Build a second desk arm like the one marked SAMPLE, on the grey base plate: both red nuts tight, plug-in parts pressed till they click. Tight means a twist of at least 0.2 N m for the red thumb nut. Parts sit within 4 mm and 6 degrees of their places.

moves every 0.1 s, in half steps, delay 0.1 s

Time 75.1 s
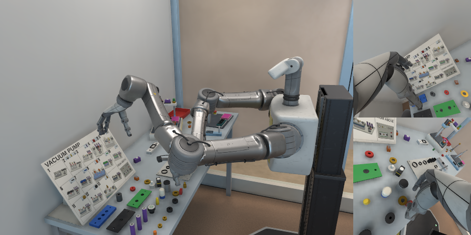C521 R489687522504599483484517597024t515523622i517579623m506547580r489543571e533609578 L431618519500600500595500470104t509510633i525388635m506387635r489387631e503609448

R501508496497502501500
R500504500
R502500501499500502500
hold
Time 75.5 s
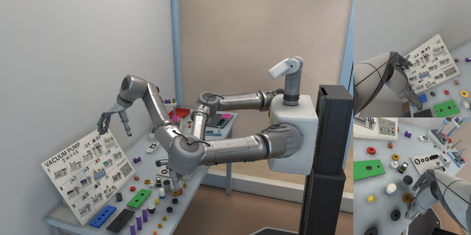C521 R489691519503598482486518597024t515523622i517579623m506547580r489543571e533612576 L431618519500600500595500470104t509510633i525388635m506387635r489387631e503609448

hold
hold
hold
R504498505
R503498507
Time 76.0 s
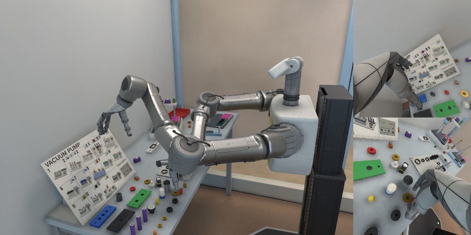C521 R489691519503598482486518597024t515523622i517579623m506547580r489543571e533612576 L431618519500600500595500470104t509510633i525388635m506387635r489387631e503609448

hold
R503498502
hold
hold
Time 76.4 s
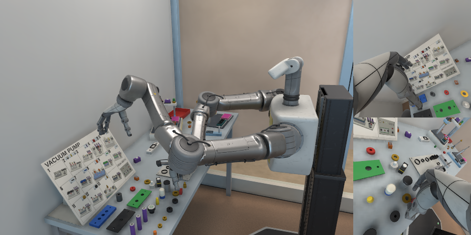C521 R489691519503598482486518597024t515523622i517579623m506547580r489543571e533612577 L431618519500600500595500470104t509510633i525388635m506387635r489387631e503609448

R503504502
R502512504
R503524502
R503534502e501520491
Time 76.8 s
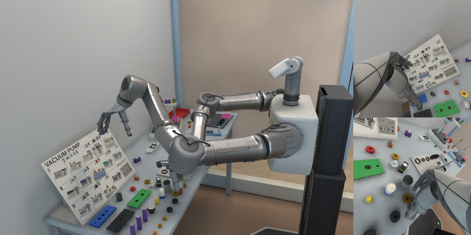C521 R489693520503598482486518597024t515523622i517579623m506547580r489543571e533612577 L431618519500600500595500470104t509510633i525388635m506387635r489387631e503609448

R503534502
R503522502
R503510499
R503504499
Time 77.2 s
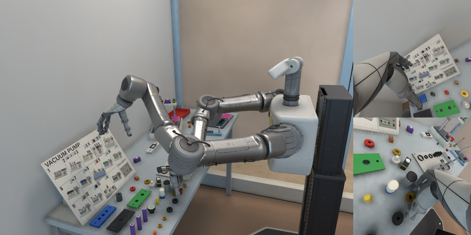C521 R489699520503598482486518597024t515523622i517579623m506547580r489543571e533616576 L431618519500600500595500470104t509510633i525388635m506387635r489387631e503609448

Ri500500501
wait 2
Rt500501500
Rt501504500i500498501
Rt501505500i500496501
Rt501505500
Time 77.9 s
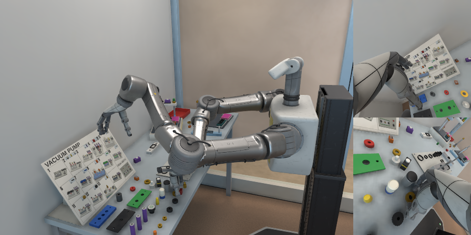C521 R489699520502598483486517598022t515524622i517578623m506547580r489543571e533616576 L431618519500600500595500470104t509510633i525388635m506387635r489387631e503609448

Rt501505500i500496501
Rt501505500i500496501
Rt501505500i500496501
Rt501505500i501496501
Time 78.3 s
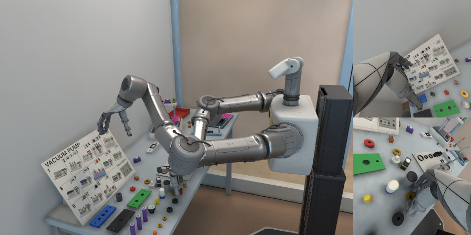C521 R489699520502598483486517597014t516531623i517574623m506547580r489543571e533616576 L431618519500600500595500470104t509510633i525388635m506387635r489387631e503609448

Rt500502499i500499500
Rt501506498i501495499m500500498r500500498
Rt501509497i501491497m500500496r500500497
R503494499t501510497r500500497
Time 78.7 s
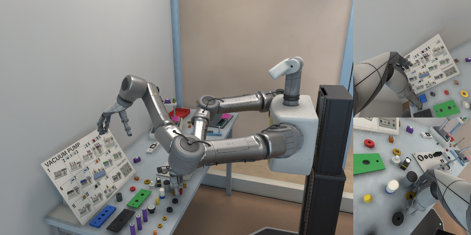C521 R489699520503598483486518597012t517532623i518573623m506547580r489544571e533616576 L431618519500600500595500470104t509510633i525388635m506387635r489387631e503609448

R502480501t501511497i501490497m500500497r500500497
R502454508499498502500t501510497i501493498m500500497r500500497
R505430518499494502500t501507498i501496499m500500497r500500497
R513420541500484500500t500506498i500497500m500500497r500500497
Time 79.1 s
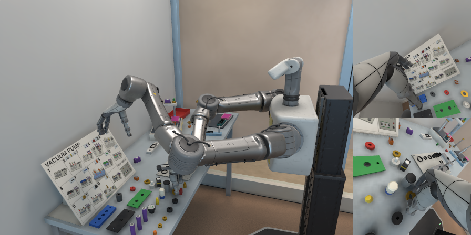C521 R489695520502598482485518597011t517532623i518571623m506547575r489544567e533613577 L431618518500600500595500470104t509510633i525388635m506387635r489387631e503609448

R522420569501472498500t501507497i501496499m500500497r500501497
R527424587501464498500t501508497i501494498m500500497r500501497e503432607
R528426590498462499500t501509497i501493498m501500497e511436610
R528432590501462498500t501510497i501492497m500501497r500501498e520444609
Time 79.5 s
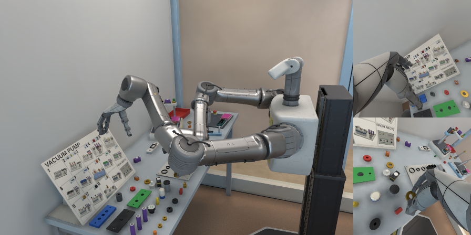C521 R492679532505598483468518593011t517532623i518572623m507547571r489544563e533600595 L431618519500600500595500470104t509510633i525388635m506387635r489387631e503609448

R530444594501462498500t501511496i501491497m500501498e526458613
R529460598501460498500t501511496r500501499e533468618
R529478603501458498500t501511496m500501499r499501499e539482619
R532488605501454498500t501511496e546494622
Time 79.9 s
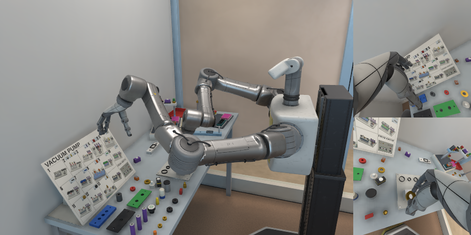C521 R498668551509598485444518581011t517532623i518572623m507548568r489545561e538589619 L431618519500600500595500470104t509510633i525388635m506387635r489387631e503609448

R532492608501452498500t501511496e556500626
R533494610501454498500e567502624
R533494610500454500500
R534494609498454499500
